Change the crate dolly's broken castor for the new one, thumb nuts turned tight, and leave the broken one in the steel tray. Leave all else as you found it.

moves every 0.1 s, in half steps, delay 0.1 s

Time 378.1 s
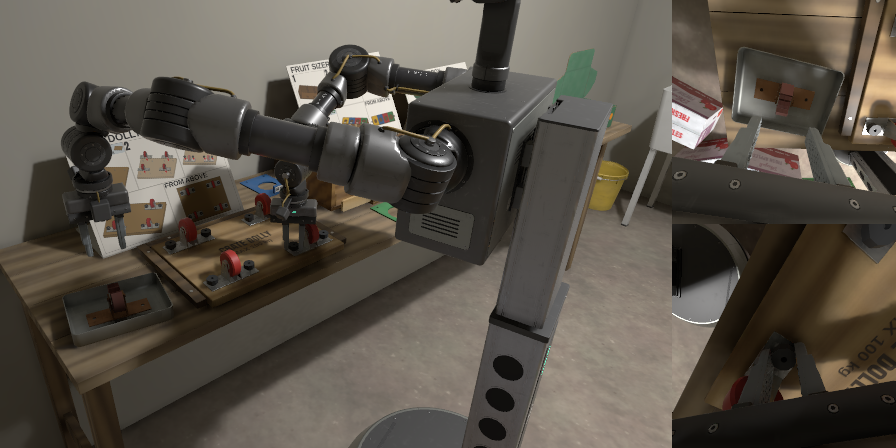C528 R478679544500600500401500514025e510576584 L387646484500600500586500551052e439565454

R500500500500638500500
R500500500500636500500
R500500500500634500500e501526508
R500500500500634500500e502512504
R500500500500634500500e498506501
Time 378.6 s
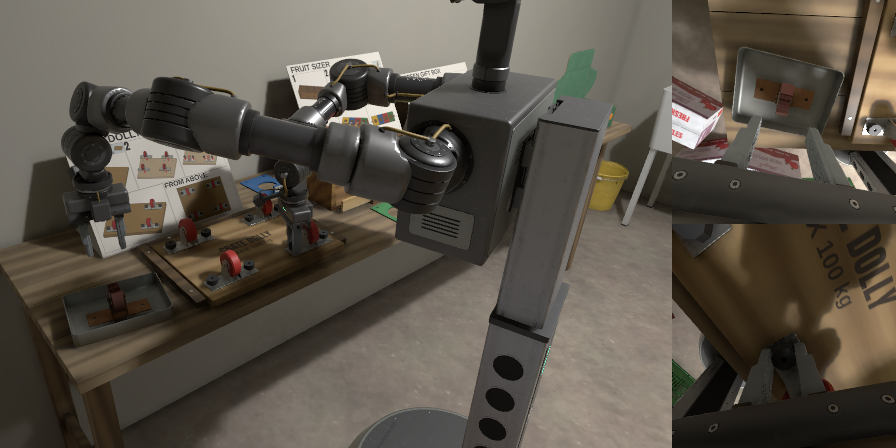C528 R478679544500600500469500595025e511584588 L387646484500600500586500551052e439565454

R500500500500636500500e503502503
R500500500500636500500e497498499
R500500500500636500500e500498500
R500500500500634500500e497498499
R500500500500636500500e498502501
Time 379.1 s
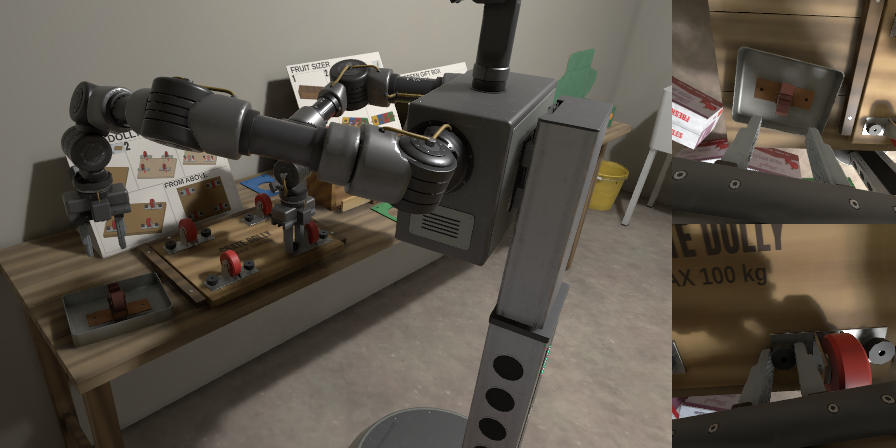C528 R478679544500600500572500570025e511585588 L387646484500600500586500551052e439565454

R500500500500636500500e503500503
R500500500500634500500e501502502
R500500500499634498500e498502501
R500500500500636500500e501504502
R500500500500634500500e504504505
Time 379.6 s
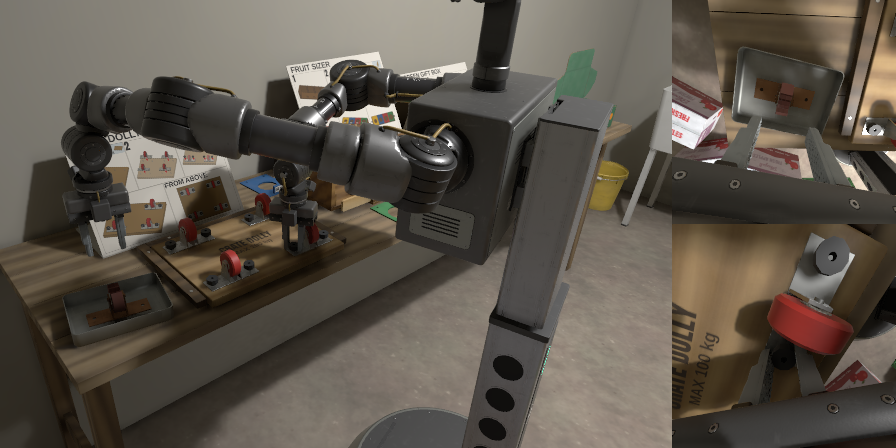C528 R478679544500600500594500467025e511585588 L387646484500600500586500551052e439565454

R500500500500636500500e500498500
R500500500500634500500e501504502
R500500500500628500500e504506505
R502500499500592500500e501504502
R502500499500550500510e502492499
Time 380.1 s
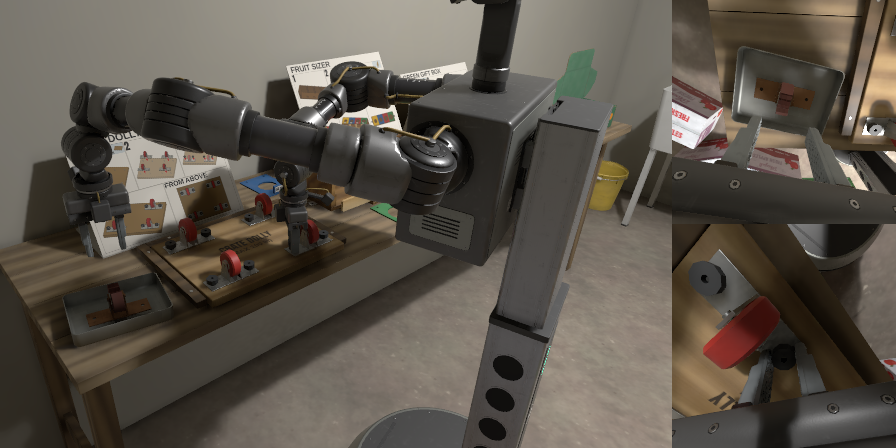C528 R478679544500600500516500401025e511586589 L387646484500600500586500551052e439565454

R502500499500518500506
hold
hold
R500498500500492500500
R500498500500454500500
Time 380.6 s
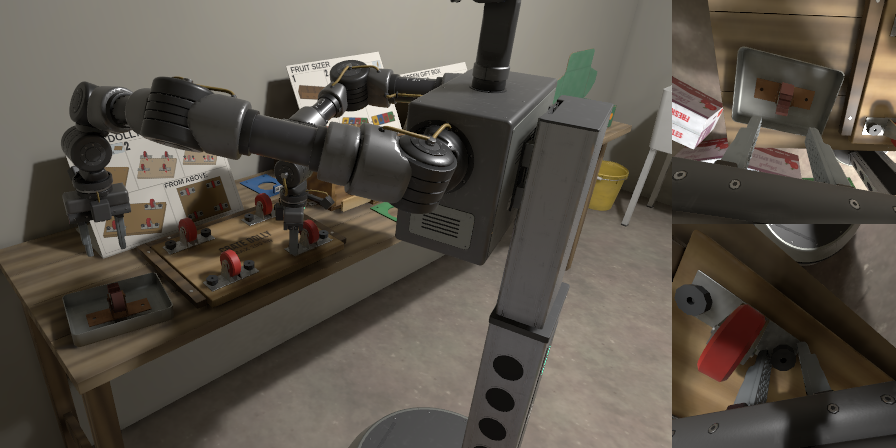C528 R478679544500600500502500400031e511585589 L387646484500600500586500551052e439565454

R500500500500410500500
R501500502500384500500e496468491
R500498500498378501500
R500498500500374500500
R502500499500374500500e495464478
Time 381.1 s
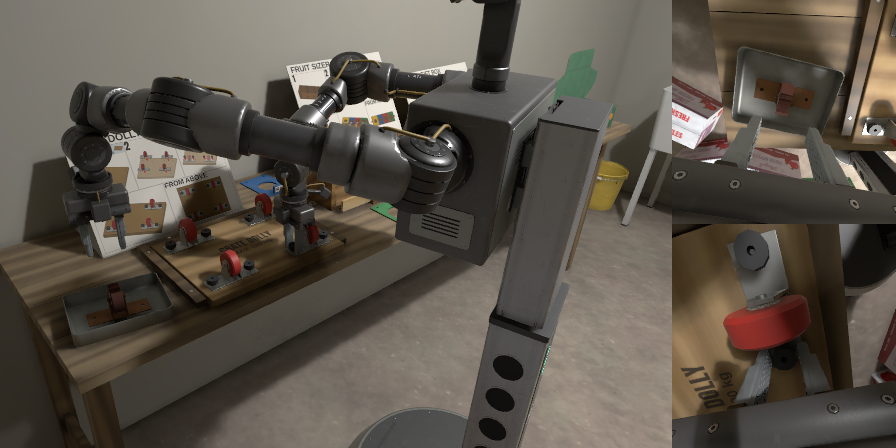C528 R478679544500600499578499438031e511579586 L387646484500600500586500551052e439565454

R500500500500374500500
R500498500500374500500e498472484
R500498500498376501500e499492492
R501500502498376501500e500502500
R501500502498376501500e500502500
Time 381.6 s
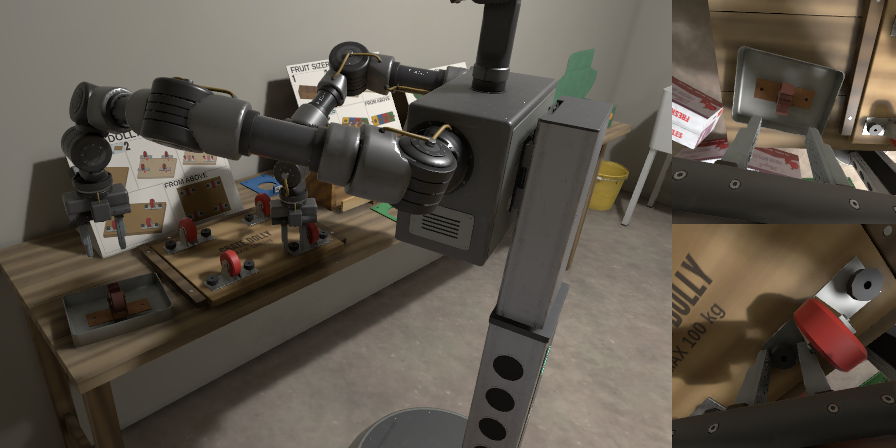C528 R478679544501600500597499526031e510574583 L387646484500600500586500551052e439565454

R501500502501376502500e500500500
R500500500501374502500e500500500
R500498500500374500500e499500498
R500500500500374500500e499500498
R500500500500376500500e499502498
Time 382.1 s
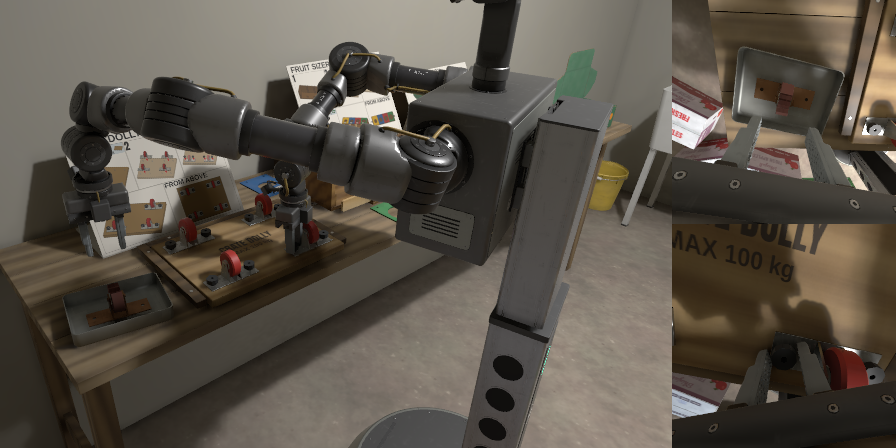C528 R478679544501600500528500596031e510574583 L387646484500600500586500551052e439565454

R500500500498376501500
R500500500498374501500e501500502
R500498500500374500500e500500500
R502500499500374500500e500502500
R500500500500374500500e500498500
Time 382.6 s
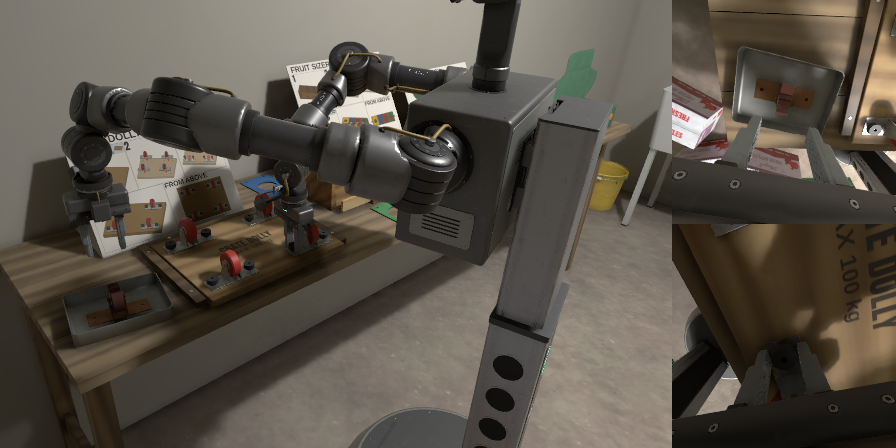C528 R478679544500600500432500573031e510574583 L387646484500600500586500551052e439565454

R500500500498376501500e501498502
R502500499498376501500e501502502
R501500502500382500486e501496502
R500500500500420500500
R500498500500464500500
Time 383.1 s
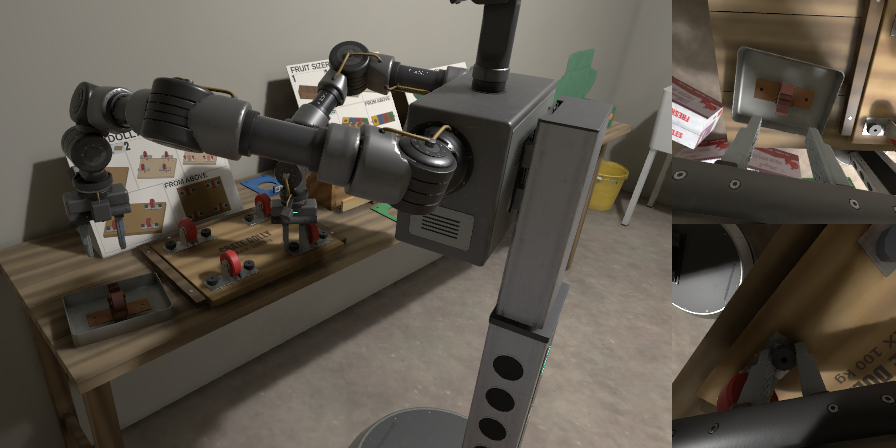C528 R478679544500600500401500483025e510574583 L387646484500600500586500551052e439565454

hold
hold
R500498500500500500492
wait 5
R500496500
hold
hold
R500496500500550500500
R500496500500598500500
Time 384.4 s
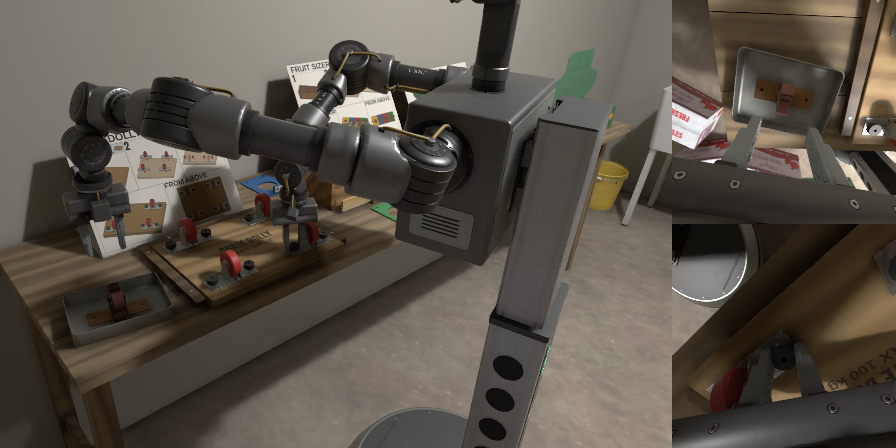C528 R478679544500600500403500476024e510573582 L387646484500600500586500551052e439565454

R500496500500630500500
R500496500500634500500
R500496500500634500500
R500496500500634500500
R500496500500634500500
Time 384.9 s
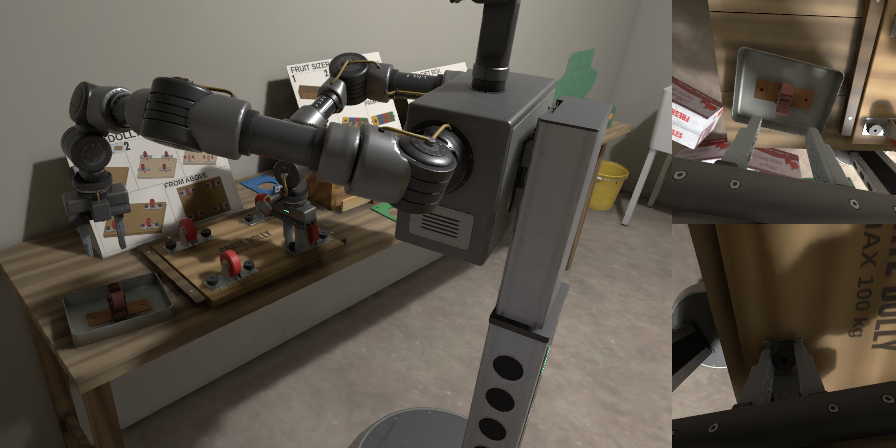C528 R478679544500600500438500579024e511582587 L387646484500600500586500551052e439565454

R500498500500636500500e500516506
R500498500500634500500e499506503
R500498500500634500500e497494499
R500498500500634500500e498500501
R500498500500634500500e500494500
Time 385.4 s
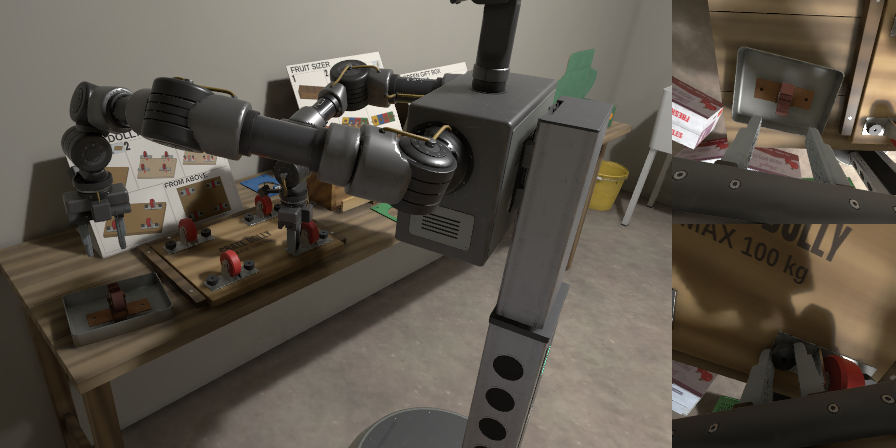C528 R478679544500600500533500594024e511585588 L387646484500600500586500551052e439565454

R500498500500634500500
R500498500500634500500e501502502
R500498500500634500500e500498500
R500498500500626500500e497494497
R500498500499598498500
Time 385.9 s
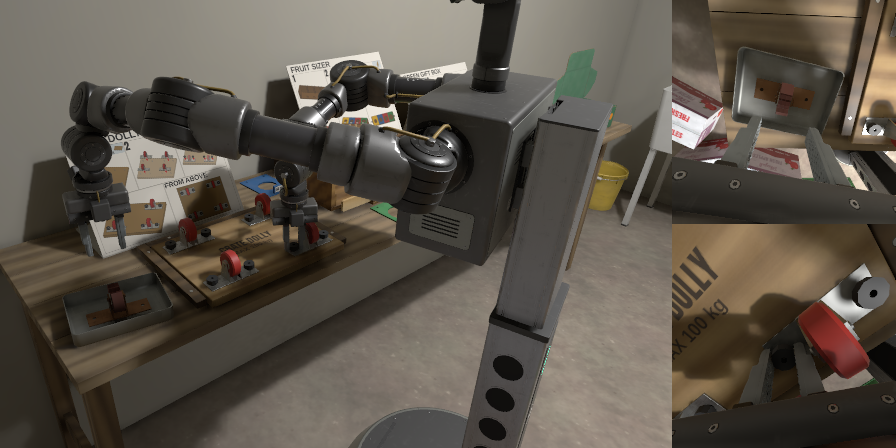C528 R478679544500600500599500513024e511585589 L387646484500600500586500551052e439565454

R500498500499564498500
R500496500500544500500e497496499
R500496500500538500500e496484495
R500496500500536500500
R500496500500536500500
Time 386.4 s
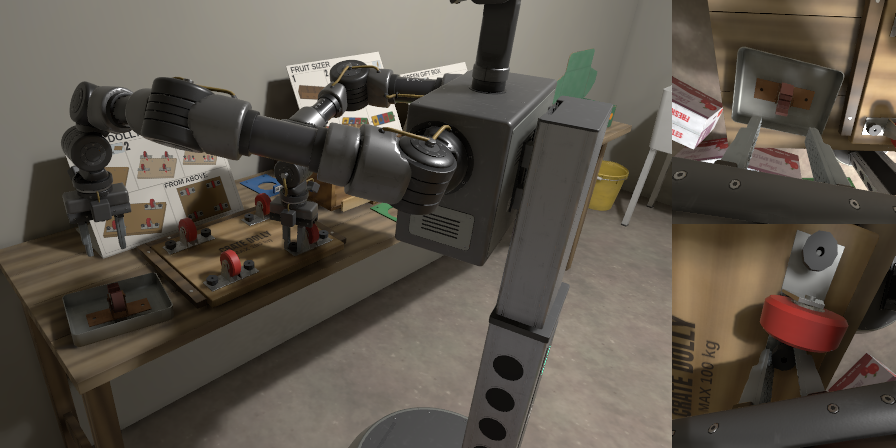C528 R478679544500600500593500464024e511585588 L387646484500600500586500551052e439565454

R500496500500536500500
R500496500498538501500
R500496500498538501500e500502504
R500498500500536500500e499494498
R500498500500528500500
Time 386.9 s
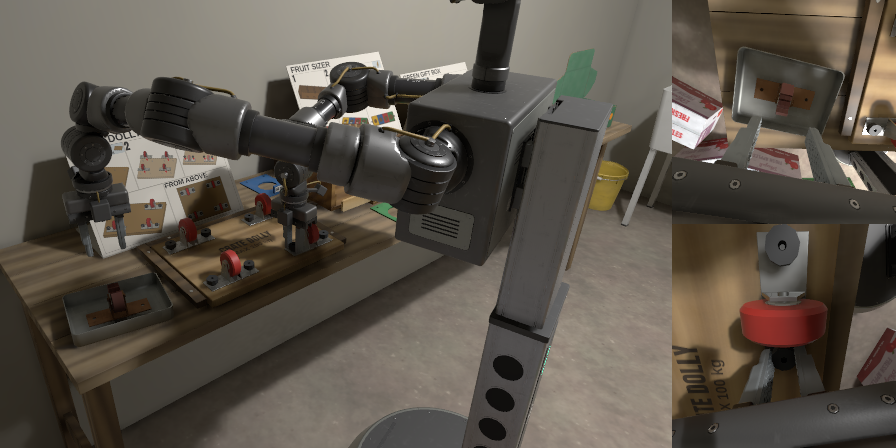C528 R478679544500600500579500439024e511586589 L387646484500600500586500551052e439565454

R500498500500520500500e497490497
R500500500500500500500e500502500 L500500500
Re500502500
hold
hold
